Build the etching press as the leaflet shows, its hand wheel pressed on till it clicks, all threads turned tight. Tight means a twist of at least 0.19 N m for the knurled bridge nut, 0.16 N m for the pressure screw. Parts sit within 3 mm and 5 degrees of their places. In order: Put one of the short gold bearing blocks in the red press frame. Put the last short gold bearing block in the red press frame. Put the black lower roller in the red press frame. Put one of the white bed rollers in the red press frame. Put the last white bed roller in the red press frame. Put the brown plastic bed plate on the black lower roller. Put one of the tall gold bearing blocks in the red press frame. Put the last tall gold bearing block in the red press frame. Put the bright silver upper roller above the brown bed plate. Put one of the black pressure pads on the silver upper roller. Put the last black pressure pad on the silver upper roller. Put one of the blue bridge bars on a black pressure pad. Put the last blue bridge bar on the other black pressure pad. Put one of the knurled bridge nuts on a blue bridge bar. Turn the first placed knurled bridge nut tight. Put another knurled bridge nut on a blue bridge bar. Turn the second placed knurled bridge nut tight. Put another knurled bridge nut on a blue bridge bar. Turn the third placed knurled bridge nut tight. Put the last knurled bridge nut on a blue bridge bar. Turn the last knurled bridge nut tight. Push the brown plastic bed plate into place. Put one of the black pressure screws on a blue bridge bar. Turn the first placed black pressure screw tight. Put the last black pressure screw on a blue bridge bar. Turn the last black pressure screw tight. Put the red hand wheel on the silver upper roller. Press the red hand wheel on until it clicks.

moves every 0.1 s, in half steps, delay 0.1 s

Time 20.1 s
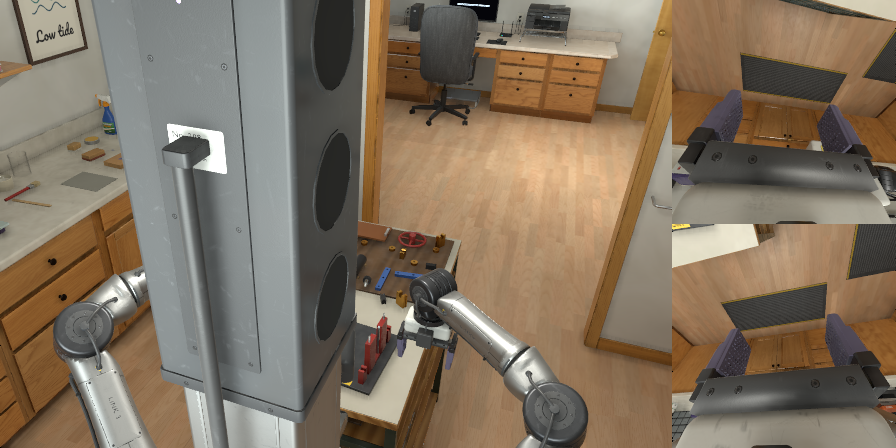C531 R555724479500600500594500465094e597693411 L442715507500600500594500465094e389680446

hold
R500498500 L500498500
R500492500e500492500 L500494500e500492500
R500486500e500484500 L500486500e500484500
R500478500e500478500 L500478500e500478500
R500472500e500472500 L500472500e500472500
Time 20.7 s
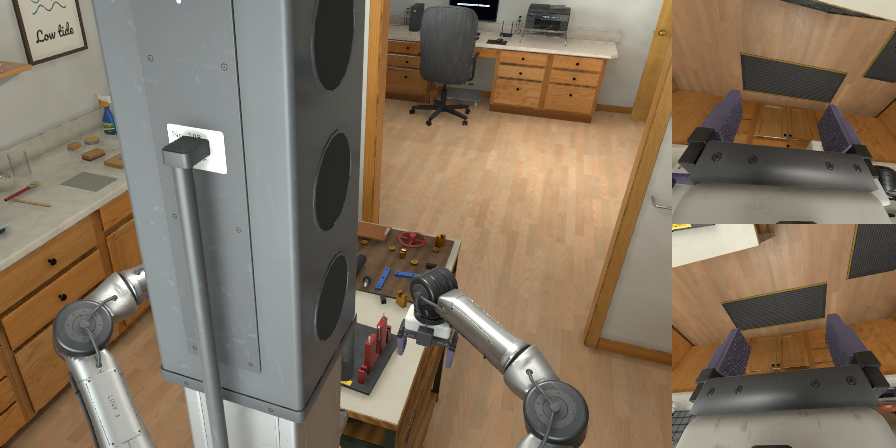C531 R555722479500600500594500465094e597691411 L442714507500600500594500465094e389679446

R500466500e500464500 L500464500e500464500
R500460500e500458500 L500458500e500458500
R500454500e500456500 L500454500e500456500
R500446500e497454501 L500448500e503454499
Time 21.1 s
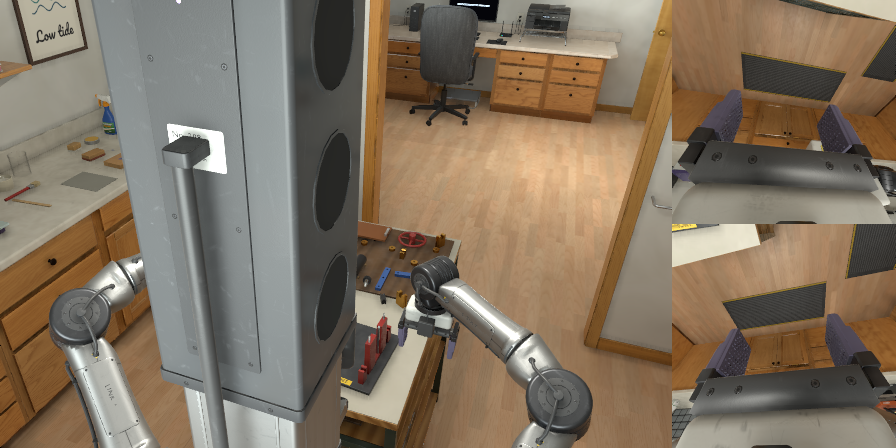C531 R555715479500600500594500465094e597684411 L442706507500600500594500465094e389671446

R500448500e497456501 L500450500e503456499
R500454500e498456499 L500454500e502458501
R500458500e500458500 L500458500e500458500
R500458500e500458500 L500458500e500458500
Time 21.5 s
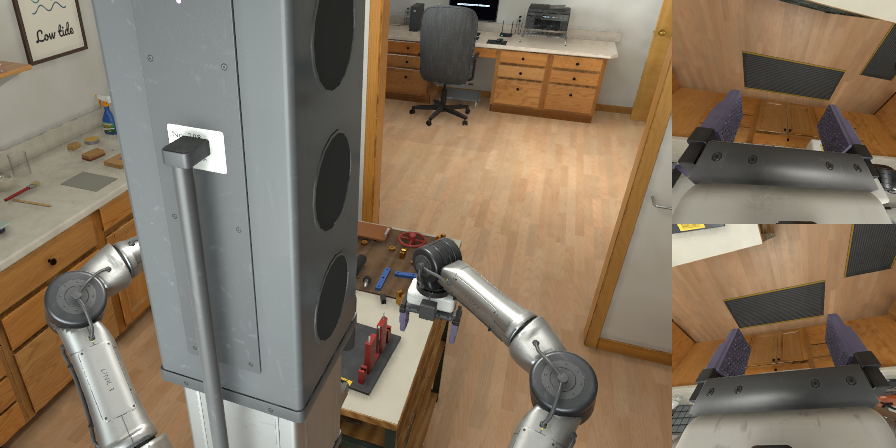C531 R555704479500600500594500465094e597674411 L442696507500600500594500465094e390662445

R500462500e502460501 L500462500e500460500
R500460500e500460500 L500460500e500460500
R500460500e500460500 L499460502e500460500
R500458500e500458500 L499458502e500458500
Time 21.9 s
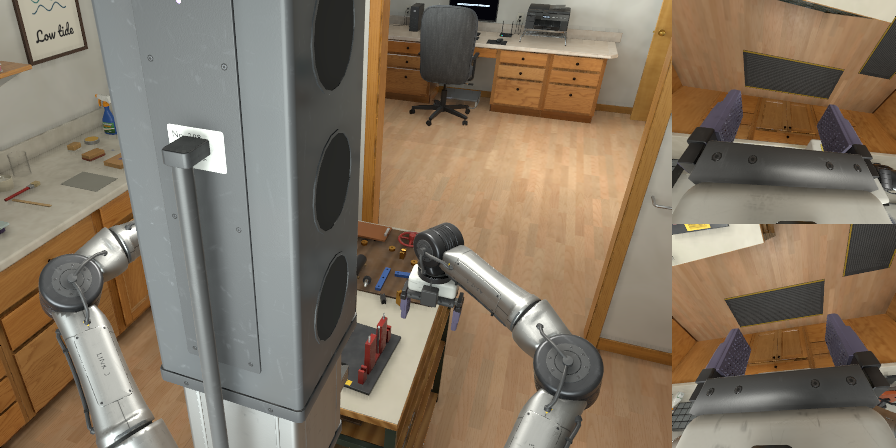C531 R555695479500600500594500465094e597666411 L442687507500600500594500465094e390653445

R500460500e500458500 L500460500e500458500
R500460500e500460500 L500460500e500458500
R500462500e500460500 L500460500e500460500
R500460500e500460500 L500460500e500460500
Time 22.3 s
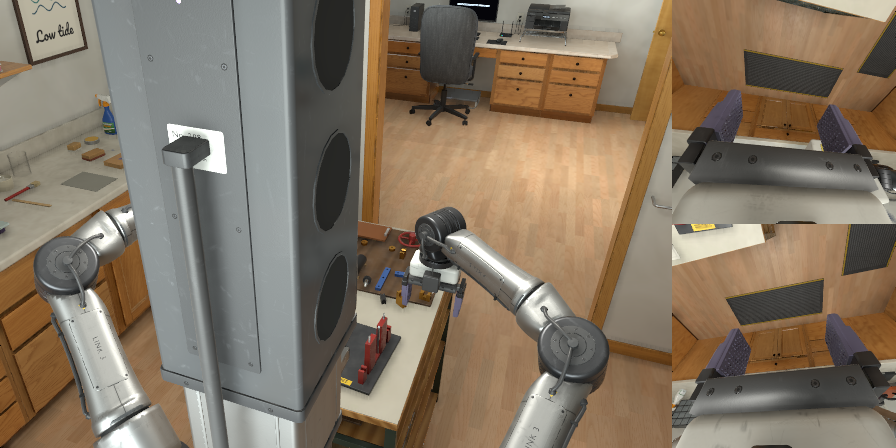C531 R555687479500600500594500465094e597657411 L442678508500600500594500465094e390644445

R500460500e500460500 L500460500e500460500
R500460500e500460500 L500460500e500460500
R500460500e500460500 L500460500e500460500
R500460500e500460500 L500460500e500460500
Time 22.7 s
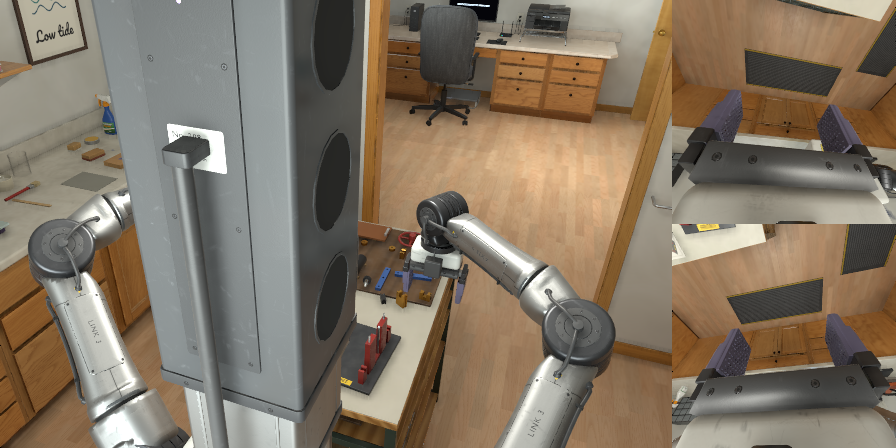C531 R555678479500600500594500465094e597648411 L442670508500600500594500465094e390636445

R500460500e500460500 L500460500e500460500
R500460500e500460500 L500460500e500460500
R500460500e500460500 L500460500e500460500
R500462500e500460500 L500462500e497460501
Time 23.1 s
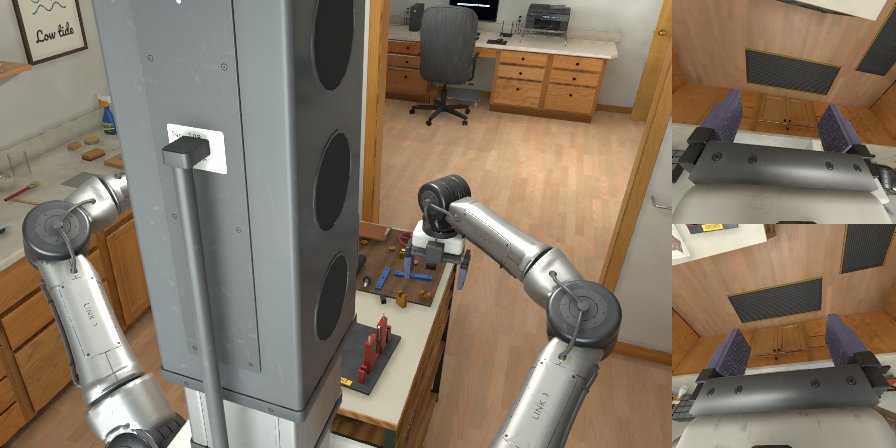C531 R555670479500600500594500465094e597640411 L442661508500600500594500465094e390627445

R500458500e500458500 L500458500e500458500
R500456500e500458500 L500456500e500458500
R500458500e500458500 L500458500e500458500
R500460500e500458500 L500460500e500458500
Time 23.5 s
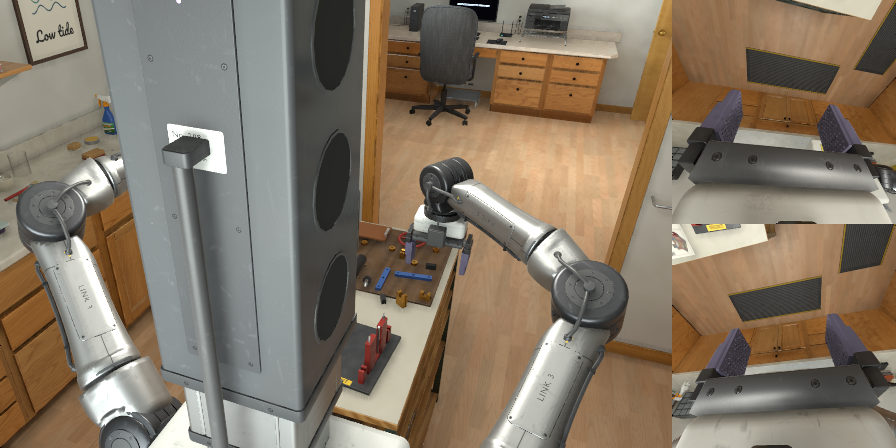C531 R555661479500600500594500465094e597631411 L442652507500600500594500465094e390618445

R500460500e500460500 L500460500e500458500
R500458500e500458500 L500458500e500458500
R500456500e500458500 L500456500e500458500
R500458500e500458500 L500458500e500460500
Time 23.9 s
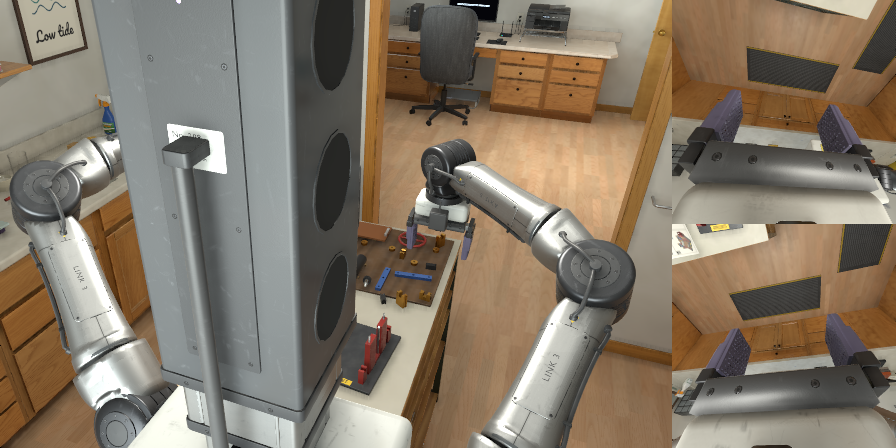C531 R555652479500600500594500465094e597622411 L442644508500600500594500465094e390610445

R500460500e500460500 L500460500e500460500
R500462500e500460500 L500462500e500460500
R500460500e500460500 L500460500e500460500
R500460500e500460500 L500460500e500460500
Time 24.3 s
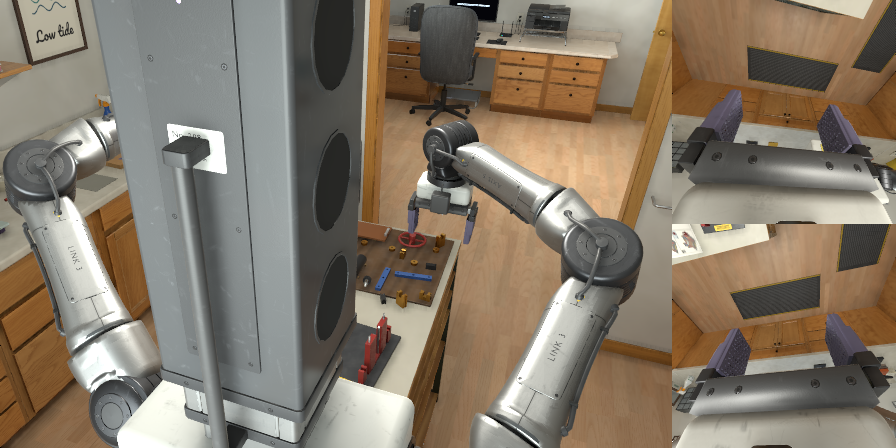C531 R555643479500600500594500465094e597613411 L442635507500600500594500465094e390601445

R500460500e500460500 L500460500e500460500
R500462500e502460501 L500462500e497460501
R500468500e504462501 L500468500e496460501
R500478500e504470501 L500478500e497470501
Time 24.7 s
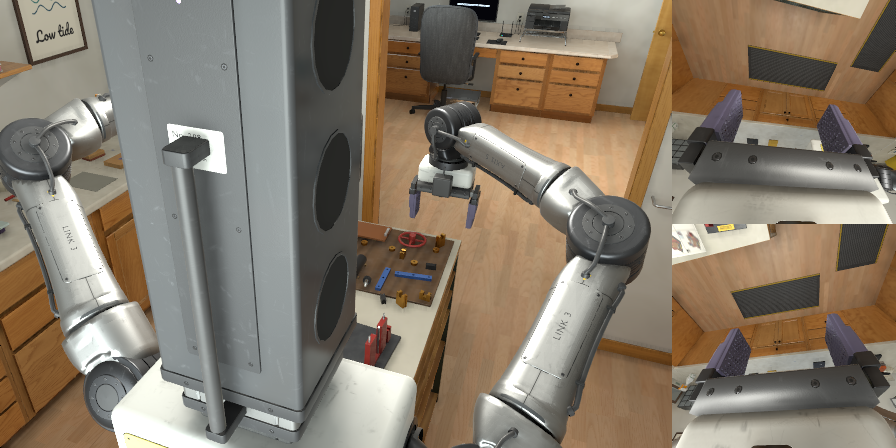C531 R555635479500600500594500465094e597605411 L442626507500600500594500465094e390592446

R500486500e500482500 L500486500e498482499
R500492500e500492500 L500492500e500492500
R500494500
hold
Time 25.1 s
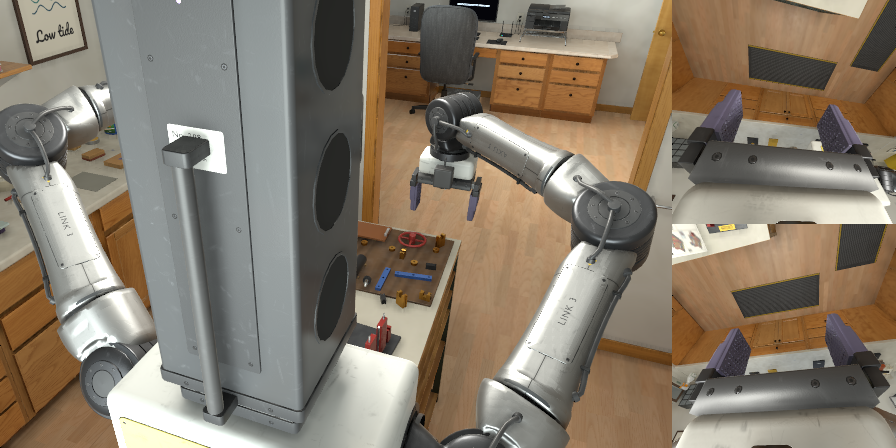C531 R555632479500600500594500465094e597600411 L442623508500600500594500465094e389588446

hold
B500500499
B502500495
B503500490
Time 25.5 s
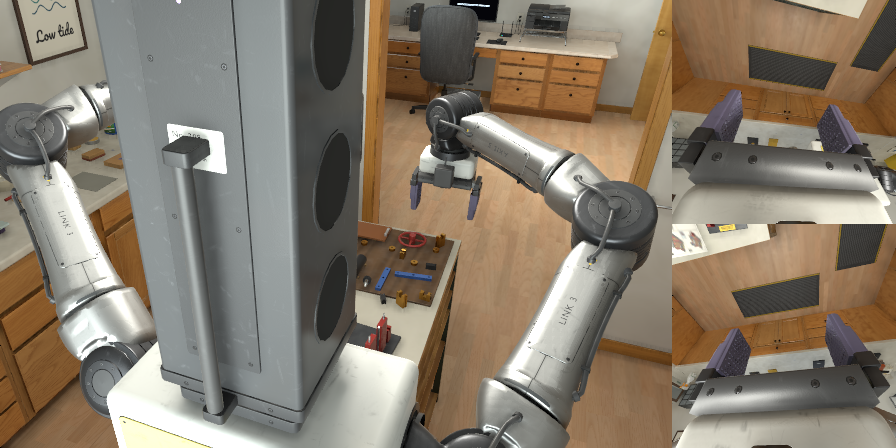C531 R555631479500600500594500465094e597600411 L442623508500600500594500465094e389588446

B505500485
B507500480
B510500474
B512501469
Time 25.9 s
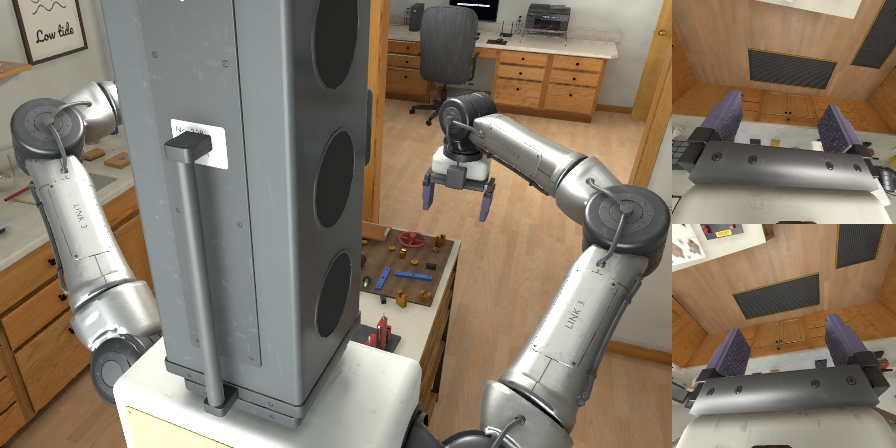C531 R562631477500600500592500460094e600600408 L450623512500600500592500460094e394588452

B514501464
B516501460
B519502455
B522504450
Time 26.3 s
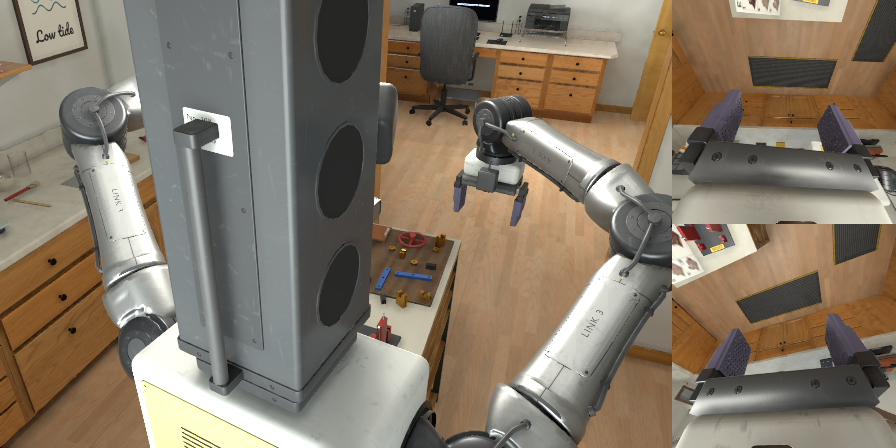C531 R576631474500600500587500450094e607600401 L469623521500600500587500451094e406588466

B524505446
B527506442
B531508438
B534511434
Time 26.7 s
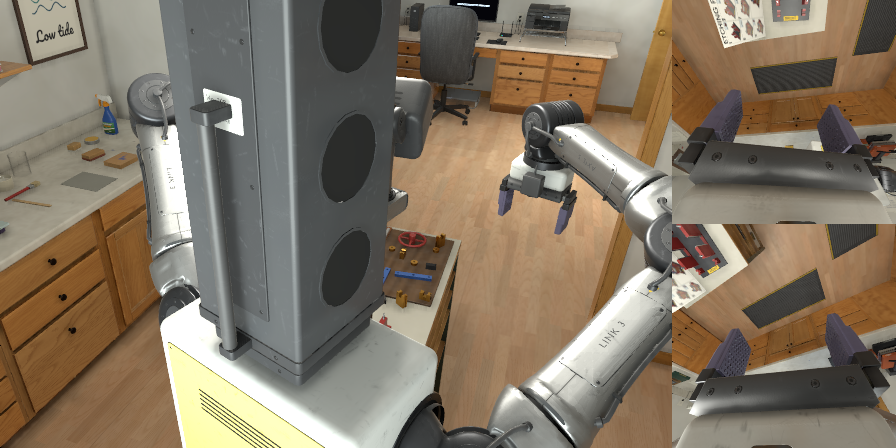C531 R596631469500600500578500437094e614600392 L498623533499600500578500437094e426588488

B536514430
B538516427
B541519425
B543524422
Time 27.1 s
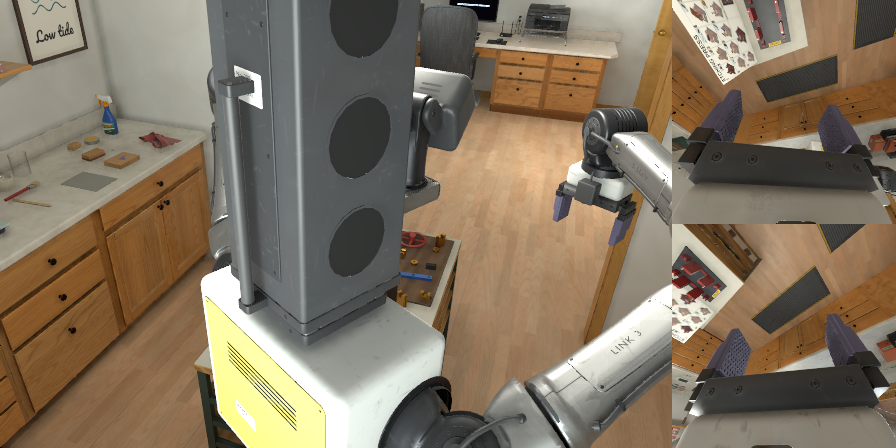C531 R619631461500600500563500422094e621600382 L537623544499600500563500422094e456588514

B543529420
B544532417
B544536416
B544540414
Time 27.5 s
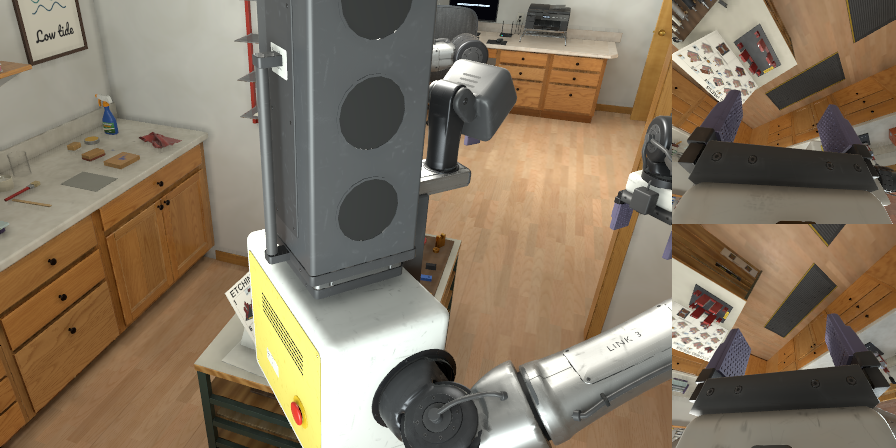C531 R640631452500600500542500409094e623600374 L579623552499600500543500409094e493588541

B542544413
B540548411
B537552412
B534554412
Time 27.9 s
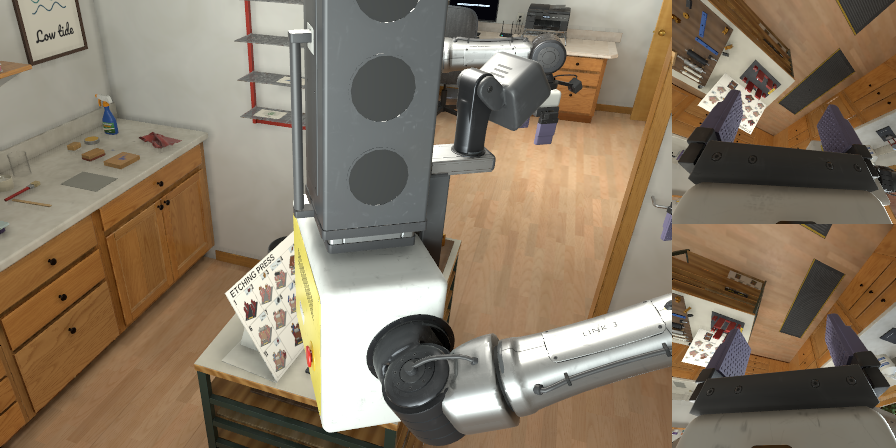C531 R654631441500600500518500402094e618600370 L621623553499600500518500402094e536588564

B530556411
B526557411
B522557413
B518557414
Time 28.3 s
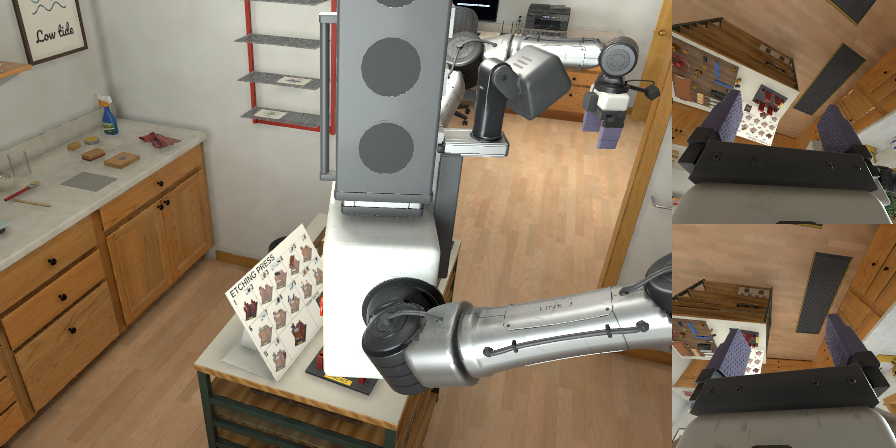C531 R659631431500600500492500400094e607600371 L656623548499600500492500400094e578588580

B514557415
B510555416
B505552419
B502550421
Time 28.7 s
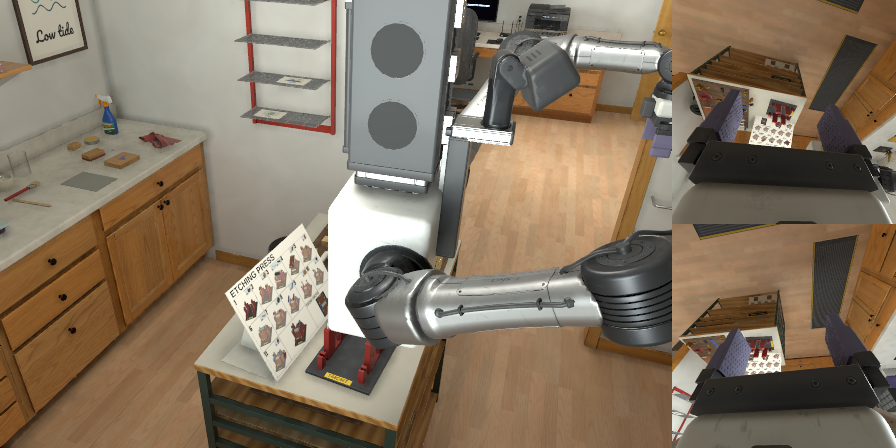C531 R655631422500600500467500406094e591600377 L682623535499600500467500406094e615588586

B500547424
B497544426
B495539429
B493535433
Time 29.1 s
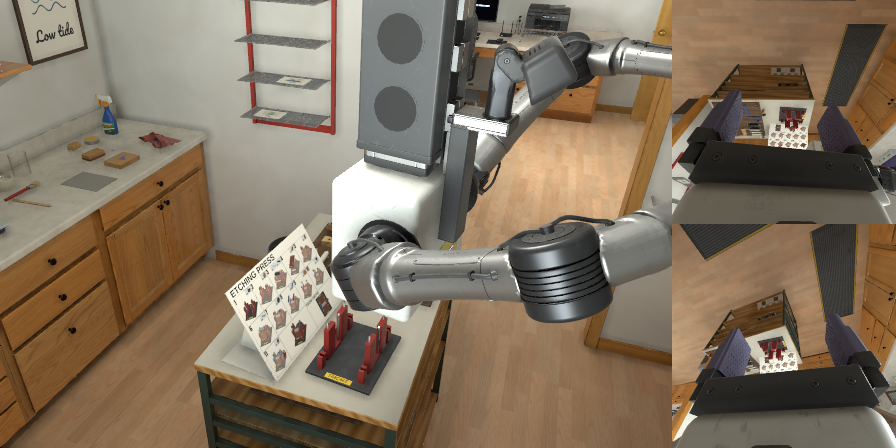C531 R644631415500600500447500415094e571600385 L695623520499600501447500415094e643588584

B492532436
B492529441
B492525444
B491521449
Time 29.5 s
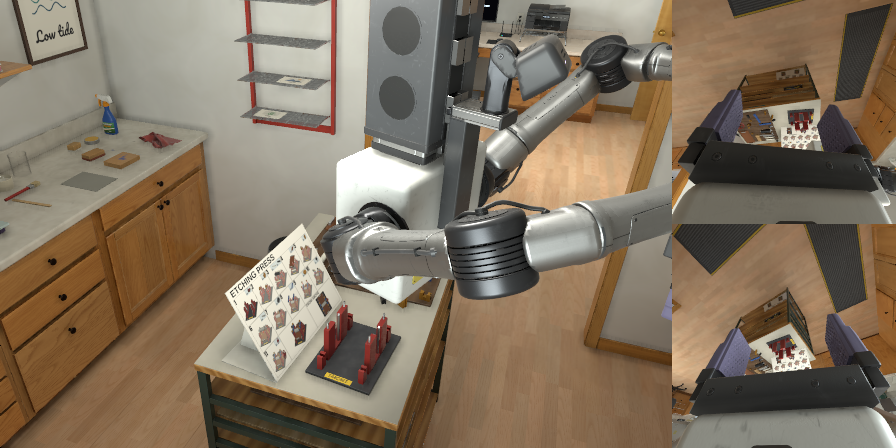C531 R631631410500600500432500427094e553600395 L700623504500600501432500426094e661588576

B492518453
B493516458
B493513462
B493511467
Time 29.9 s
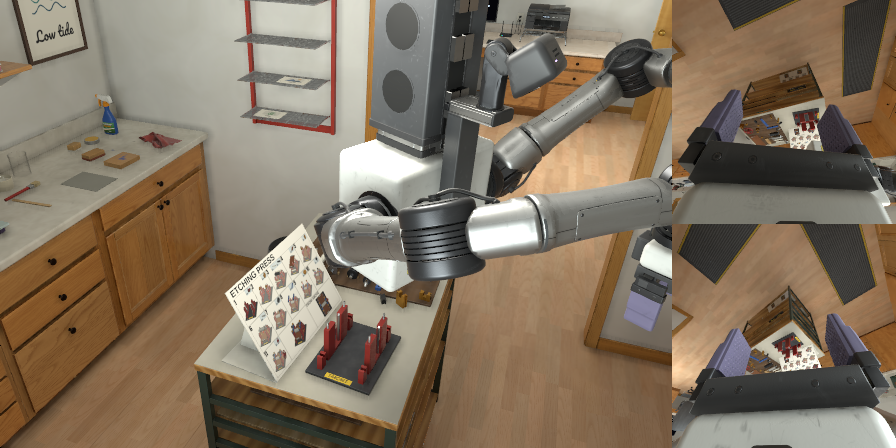C531 R618631407500600500423500436094e539600403 L700623490500600501423500436094e671588568

B495509473
B496507478
B497505483
B498503488
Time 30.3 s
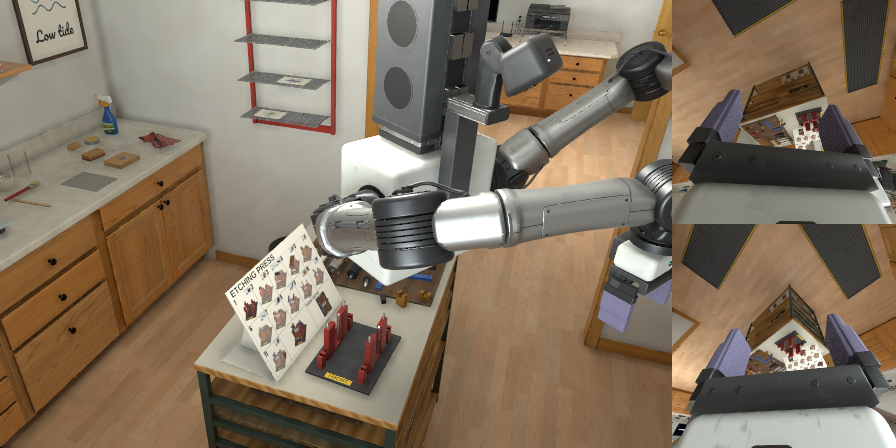C531 R610631406500600500418500443094e530600409 L698623483500600501418500442094e676588561

B498502493
hold
B499501496
B499502491
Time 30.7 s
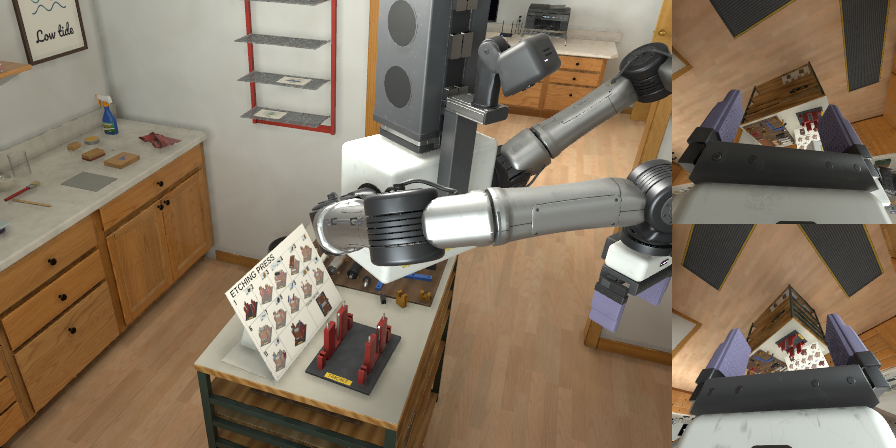C531 R608631406500600500417500444094e528600411 L697623481500600501417500444094e677588559

B498504485
B496505480
B494507475
B494508470
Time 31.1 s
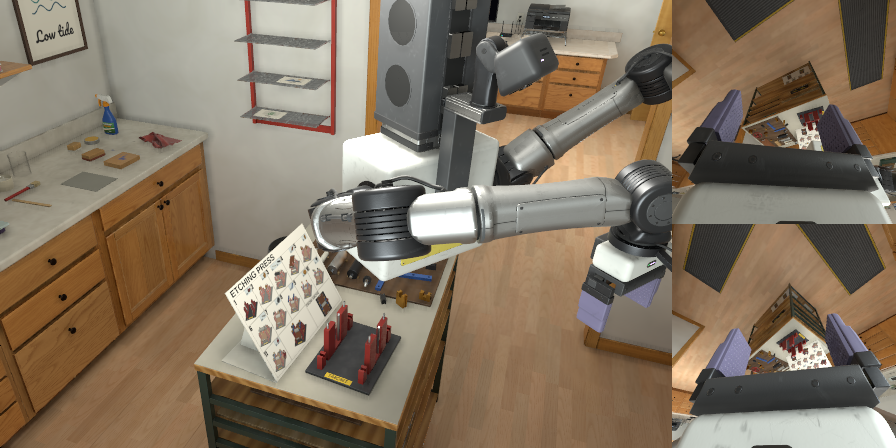C531 R603631405500600500414500448094e524600413 L695623476500600500415500448094e679588556

B492510465
B490511460
L499500502 B488514455
B486515451
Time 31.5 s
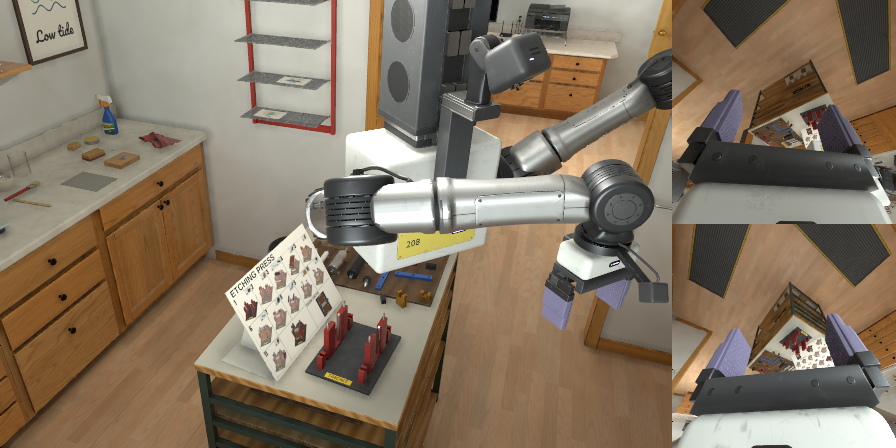C531 R590631406500600500409500458094e514600421 L690623466500600501409500457094e682588548

B483516447
B480518443
B477519439
B473520435
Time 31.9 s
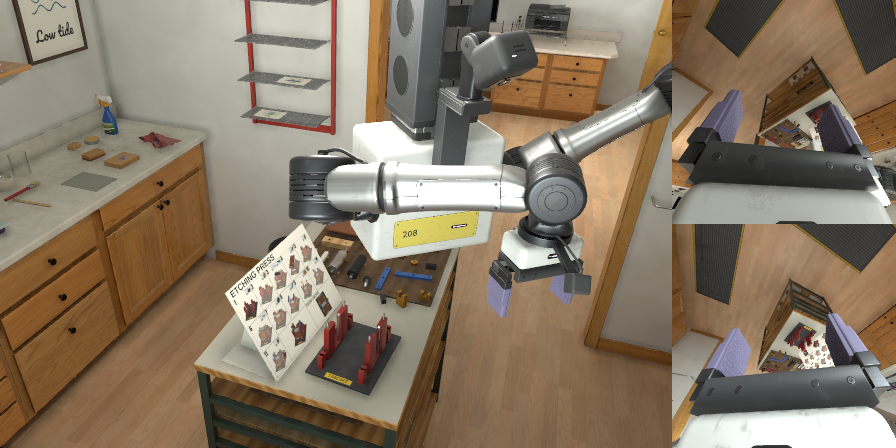C531 R573631411500600500404500473094e500600438 L681623455500600501404500473094e686588537

B470521431
B466522428
B462521425
B458520422
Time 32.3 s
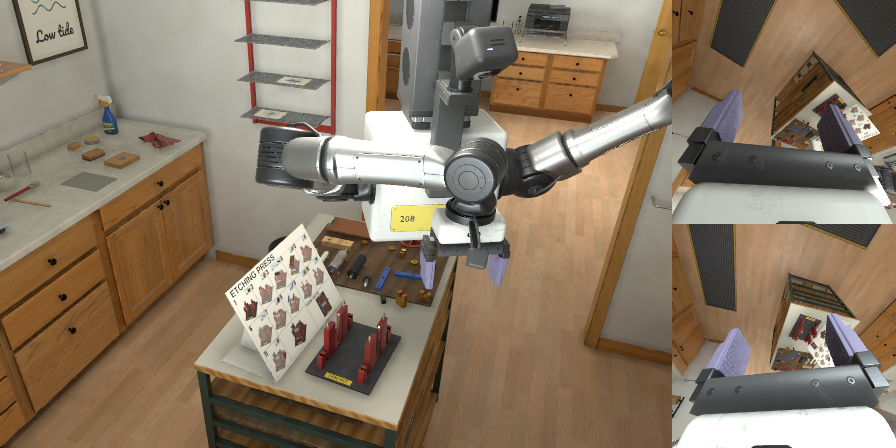C531 R550631425500600500400500493094e484600466 L665623446500600501400500493094e687588525

B454519420
B450517419
B446515416
B443513414
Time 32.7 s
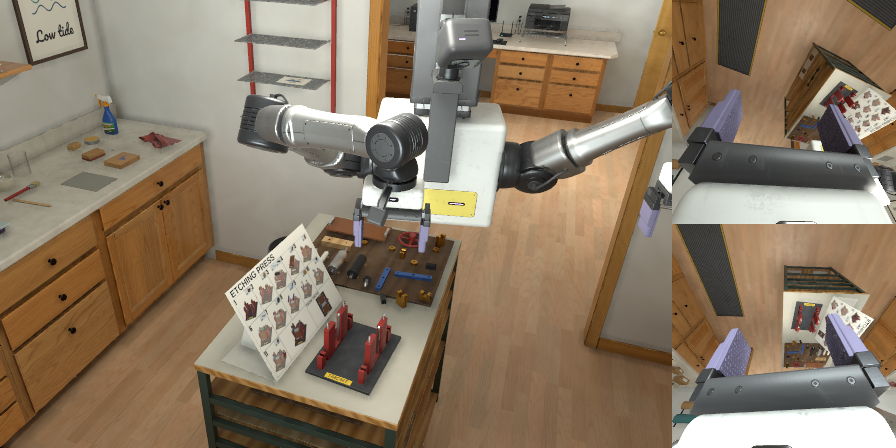C531 R525631453500600500401500517094e471600506 L641623446500600501401500517094e682588517

B441509413
B438505412
B437501412
B436497411
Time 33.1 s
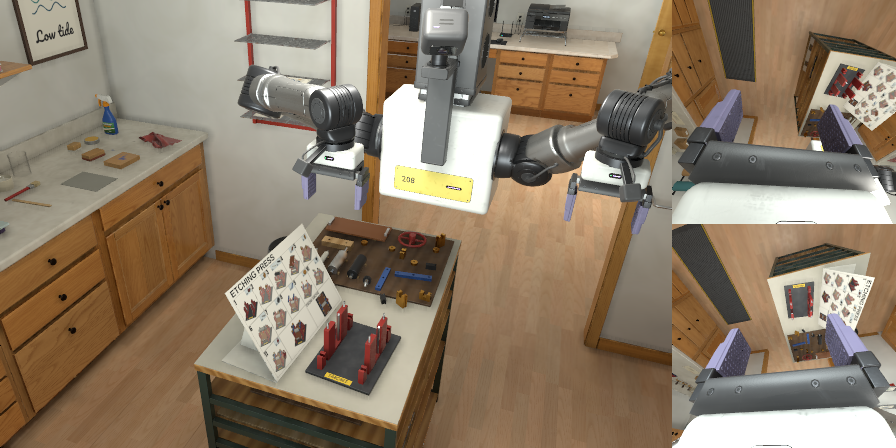C531 R502631493500600500409500542094e464600557 L613623456500600501409500541094e671588514

B437493411
B438489411
B440485412
B442482413
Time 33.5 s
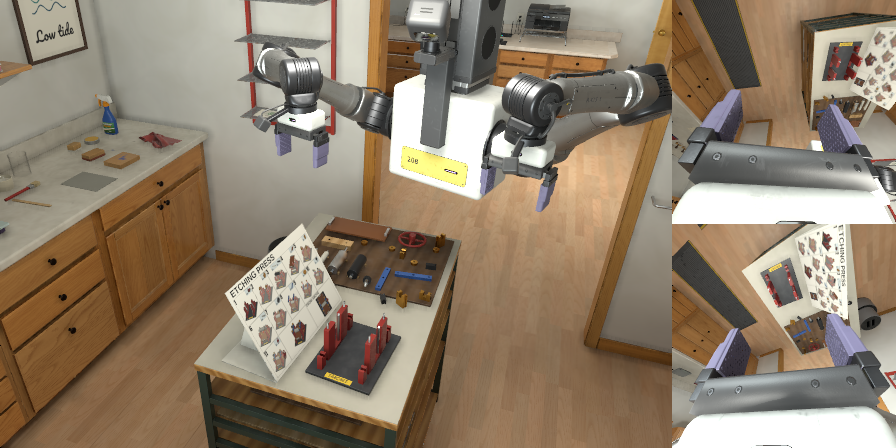C531 R484631542500600500423500564094e465600613 L581623478501600500423500564094e653588518

B445479415
B449476416
B453474418
B456472420
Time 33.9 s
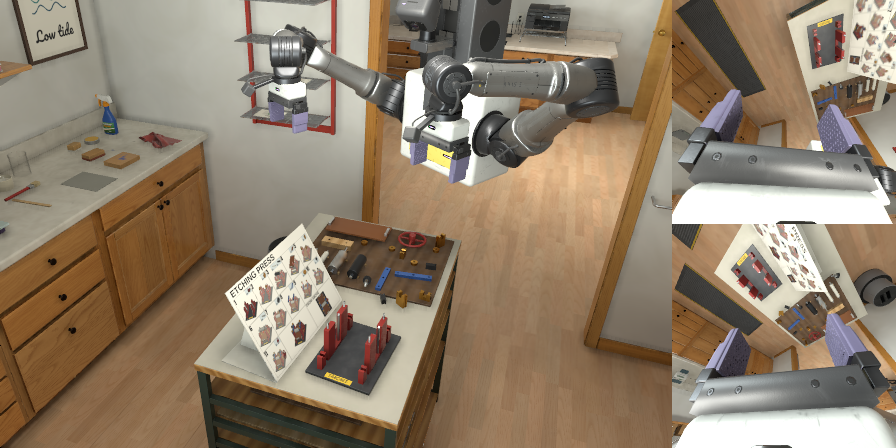C531 R473631594500600500442500581094e474600668 L551623507501600500441500581094e632588528

B460471422
B465472425
B470472428
B474473431
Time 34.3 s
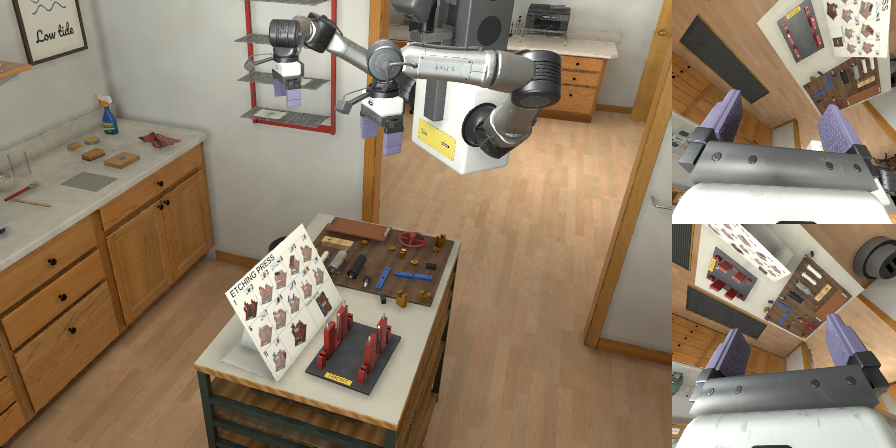C531 R469631643500600500461500592094e488600715 L526623540501600500461500592094e609588543

B476474435
B480475439
B484477442
B486479446
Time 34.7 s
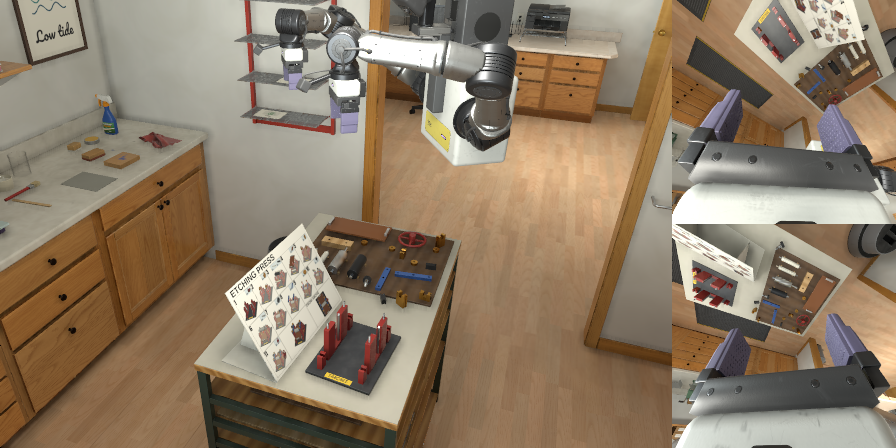C531 R471631682500600500480500598094e503600751 L507623571501600500479500598094e589588558

B489481451
B491483456
B493486460
B494487464
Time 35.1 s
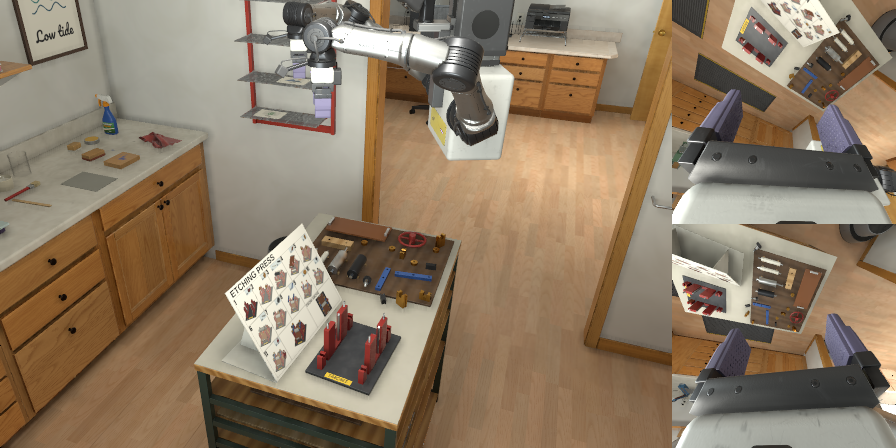C531 R474631710500600500494500600094e517600775 L494623595501600500493500600094e573588571

B495489469
B496491474
B498494480
B499495485
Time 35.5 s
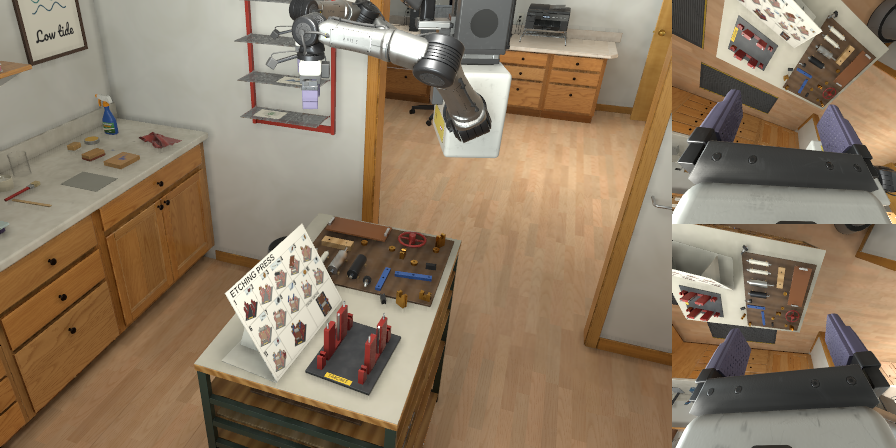C531 R478631726500600500502500600094e527600788 L487623610501600500502500600094e564588580

B499497491
B499499496
hold
hold
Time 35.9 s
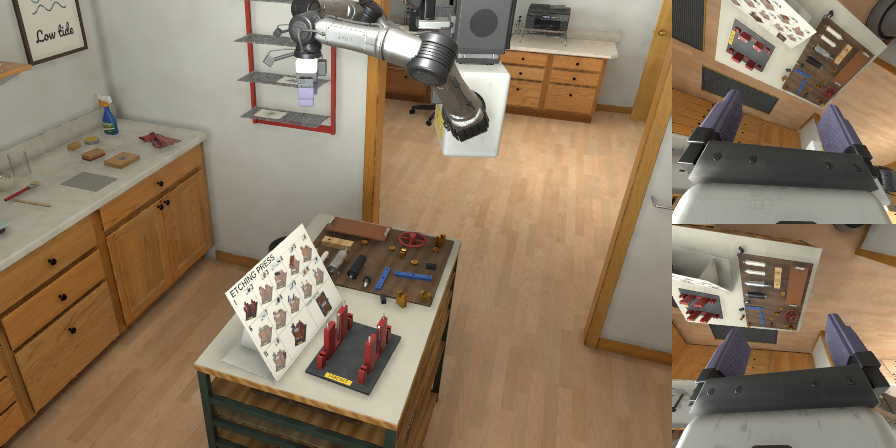C531 R479631730500600500505500600094e530600792 L486623614501600500505500600094e560588583

hold
hold
L501502498
L503504492498498499500
L504510482
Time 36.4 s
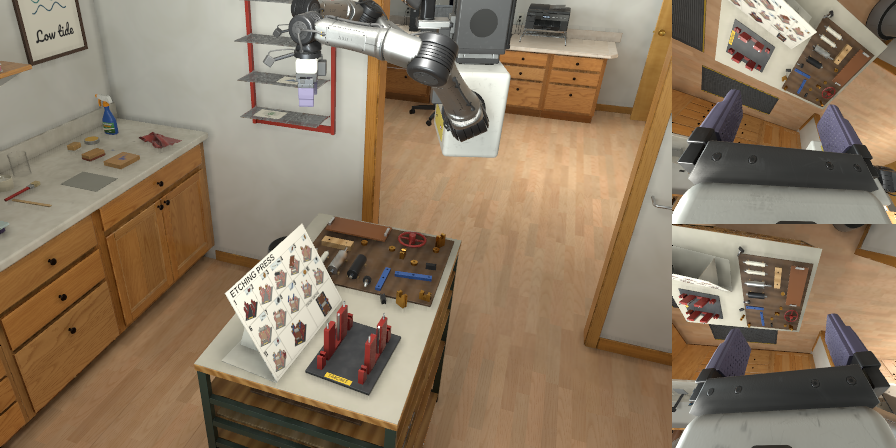C531 R478631730500600500505500600094e530600792 L486623614501600500504500600094e561588583

L508518473496496499500
L513526464495492496500e515506486
L516532455493490495500e519506483
L521538448493490495500e523510478
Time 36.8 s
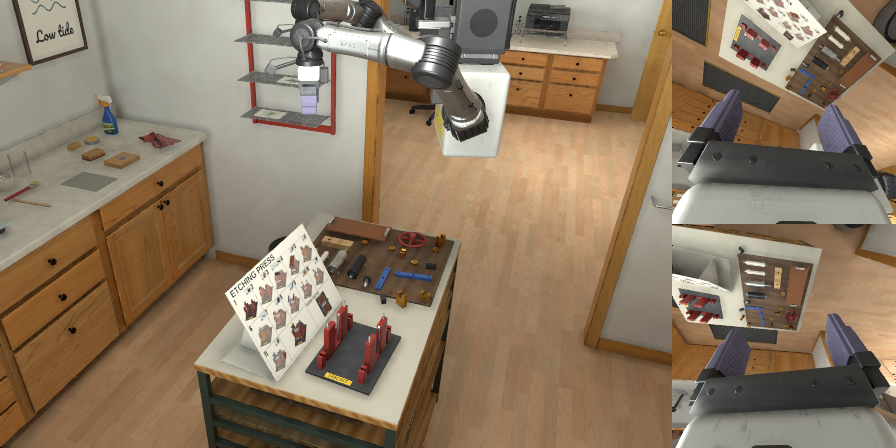C531 R478631730500600500505500600094e530600792 L488627607503600497500503600094e563589580

L526546439494490494500e527514473
L532556435493490491500e528520470
L539564431493488491500e531524467
L546572430491488490500e536526466
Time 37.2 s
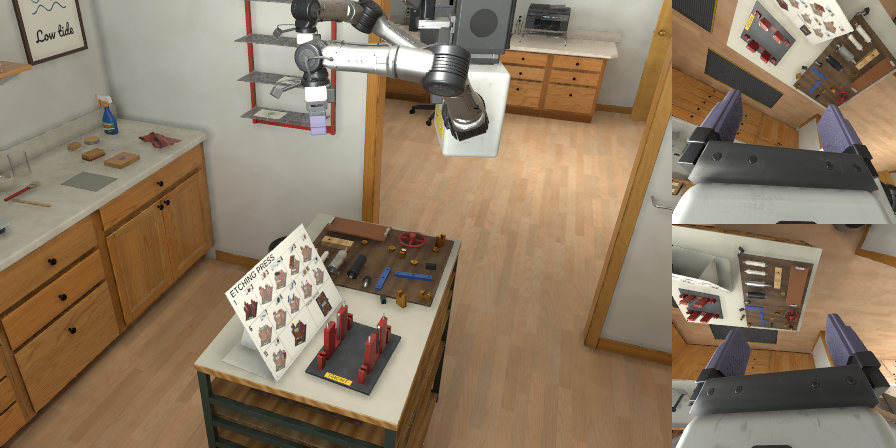C531 R478631730500600500505500600094e530600792 L494638594508599492493509599094e568592575

L553582430491490488500e536530464
L560590434495490485500e536536464
L566598441495492483500e537542462
L573606450497494484500e537548462
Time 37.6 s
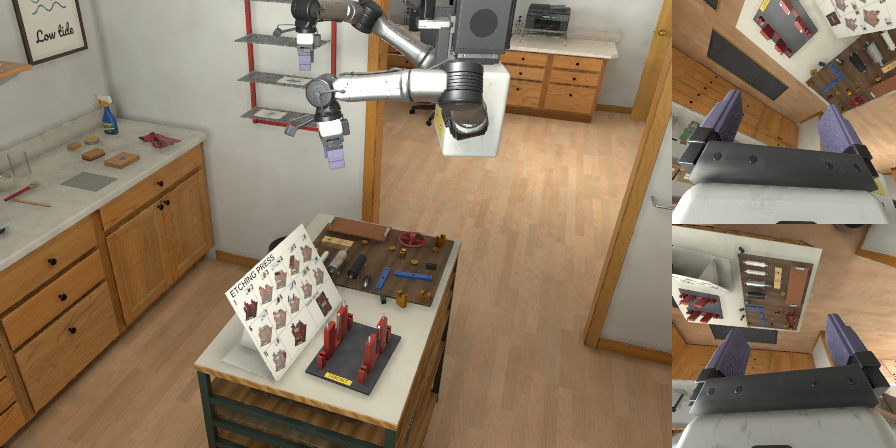C531 R478631730500600500505500600094e530600792 L506656580518598488486514598094e576599567

L578612460498496482500e536552464
L585618471500498481500e536558466
L586622484503502480500e533562467
L588624497505506480500e528566470
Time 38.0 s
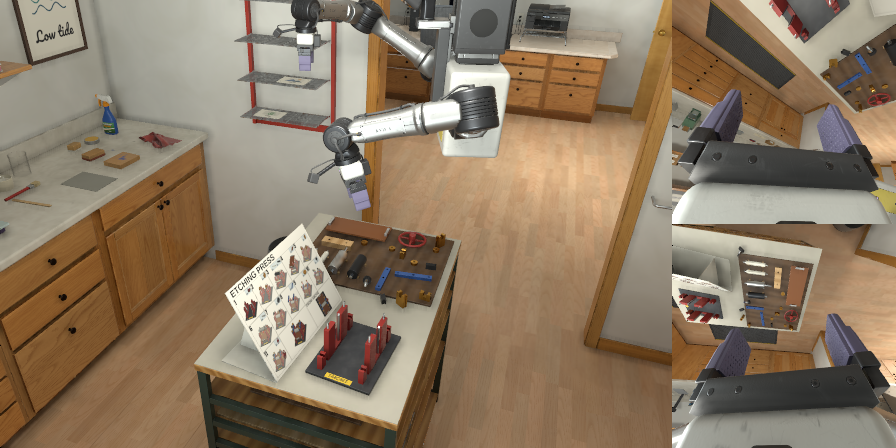C531 R479631730500600500505500600094e530600792 L523680572531595488486517598094e584610559

L587630506504508482500e522570474
L586632509503512484500e519574477
L585632511502514484500e516576480
L586628516501516485500e512574485
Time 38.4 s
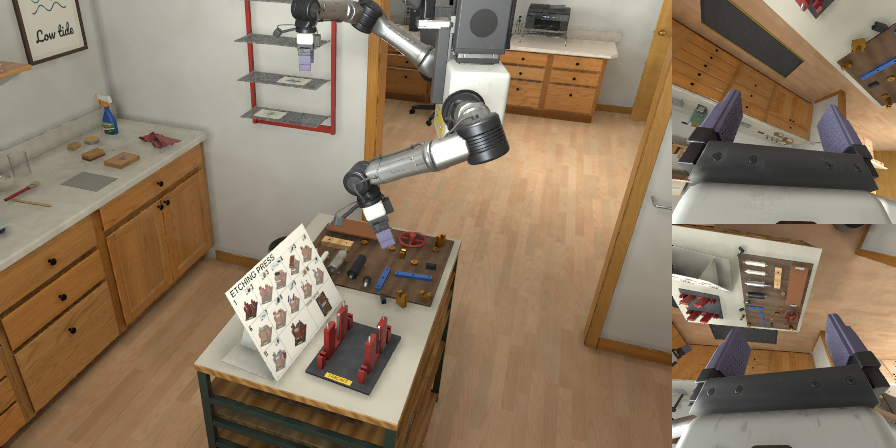C531 R479631730500600500505500600094e530600792 L542708573542590488495515599094e589625554

L586622522500518487500e506572489
L579612528500520494500e507568492
L568604535501518498500e506570494
L557596542499516504500e503570499
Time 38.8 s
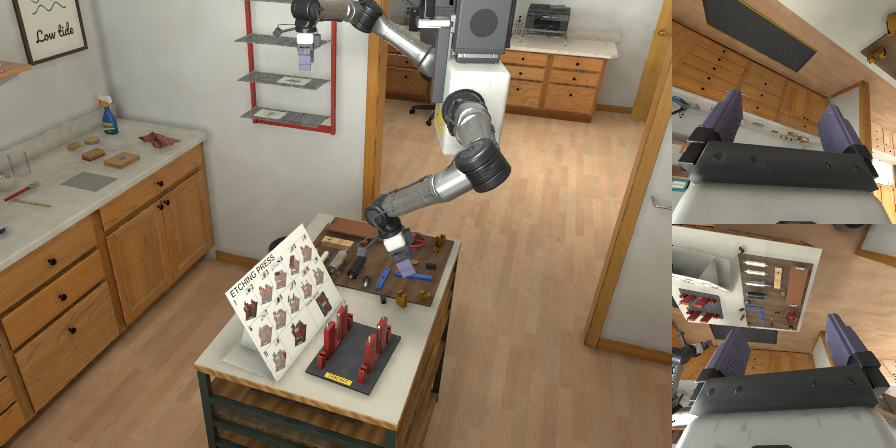C531 R478631730500600500505500600094e530600792 L559734578546587483509515598094e591641551

L547586547497516509500
L537576551499516515500
L530568558502516518500e493560508
L526562564504516518500e487554508
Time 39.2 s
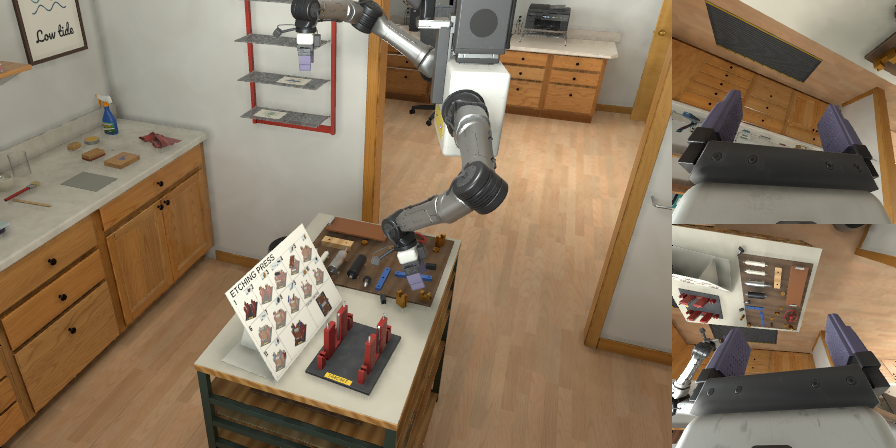C531 R479631730500600500505500600094e530600792 L569752588537590477520517597094e591655551

L522554569508516518500e481550510
L525546573511516517500e483548513
L522538569511516517500e483544511
L520530569514514515500e482542515
